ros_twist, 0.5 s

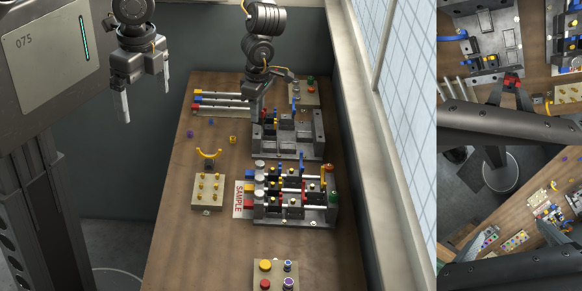R 312 42 406, 0 0 -100, 0 100 0, 110. L 339 472 122, 4 1 -100, 9 -100 -1, 25. Base. Camera 875 -577 964, -42 65 -63, 84 54 0

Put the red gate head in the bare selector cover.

right_twist: {linear: {x: 0.000, y: 0.000, z: 0.000}, angular: {x: 0.00, y: 0.00, z: 0.00}}
right_gripper: {position: 0.110}
left_twist: {linear: {x: 0.069, y: 0.005, z: -0.104}, angular: {x: 0.01, y: -0.03, z: 0.67}}
left_gripper: {position: 0.000}
cmd_vel: {linear: {x: 0.000, y: 0.000}, angular: {z: 0.000}}
